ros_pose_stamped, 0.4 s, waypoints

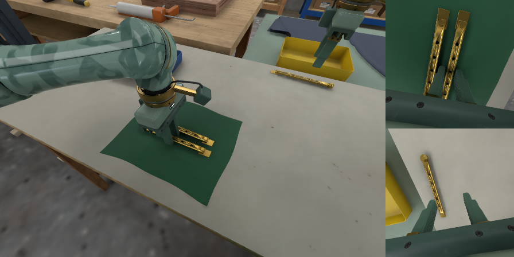R 626 -399 104, 0 1 -100, -84 54 1, 50. L 454 24 18, -4 -9 -100, -86 50 -1, 19. Base. Head -5 52. Camera 211 -7 354, 61 -5 -79, -9 -100 0
right_pose: {position: {x: 0.6263, y: -0.3991, z: 0.1040}, orientation: {x: 0.481, y: -0.877, z: -0.004, w: 0.000}}
right_gripper: {position: 0.0502}
left_pose: {position: {x: 0.4545, y: 0.0241, z: 0.0185}, orientation: {x: 0.497, y: -0.866, z: 0.028, w: 0.039}}
left_gripper: {position: 0.0193}
base: {forward: 0.0000, left: 0.0000, turn_left: 0.000}
head: {pan: -0.086, tilt: 0.907}

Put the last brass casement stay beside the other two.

right_pose: {position: {x: 0.6466, y: -0.4539, z: 0.1082}, orientation: {x: 0.478, y: -0.879, z: 0.003, w: -0.001}}
left_pose: {position: {x: 0.4540, y: 0.0241, z: 0.0191}, orientation: {x: 0.497, y: -0.867, z: 0.027, w: 0.039}}
base: {forward: 0.0000, left: 0.0001, turn_left: 0.000}
